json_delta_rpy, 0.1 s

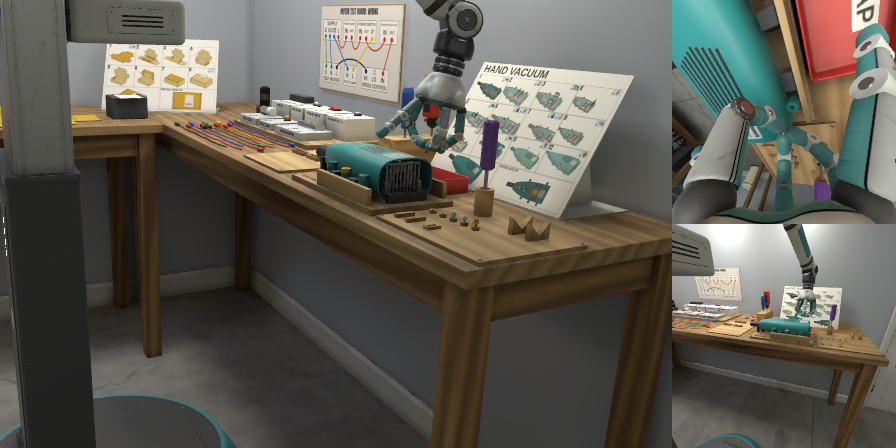R 591 -291 956, -24 -1 -97, 32 -94 -7, 6, tips 0 -11 132, 104 -34 136, 6 9 132, -6 9 133, -108 -35 134. Base. Camera -216 -1405 1179, 46 84 -27, 88 -47 4

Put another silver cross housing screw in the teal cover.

{"arm": {"position": {"x": 0.1, "y": 1.5, "z": -6.5}, "rotation": {"roll": 0.0, "pitch": 0.4, "yaw": 0.7}, "grip": 0.02}}
